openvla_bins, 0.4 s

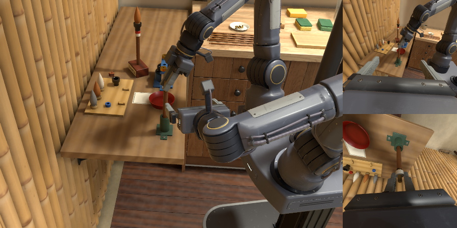R -20 -97 1198, -47 77 43, 30 60 -74, 21. L 50 -20 901, -22 -31 92, 97 -10 20, 110. Base. Camera 860, 4 -79 -61

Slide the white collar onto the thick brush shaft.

128 133 132 128 128 128 0 128 128 128 128 128 128 255 128 128 128
